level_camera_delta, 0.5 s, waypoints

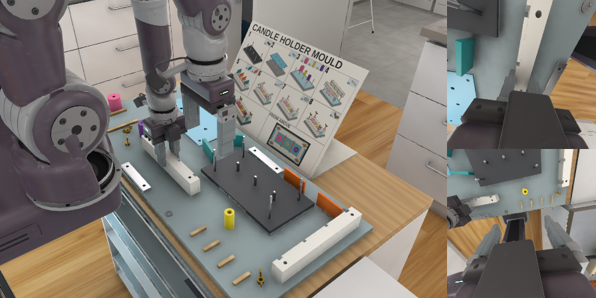R -29 424 602, 0 100 0, 60 0 -80, 94. L -142 636 798, -1 100 0, -80 0 -60, 27. Base. Camera 687, 0 61 80, 100 0 0

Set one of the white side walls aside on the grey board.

R500500500500500500500 L500506501500500500513 B500500500
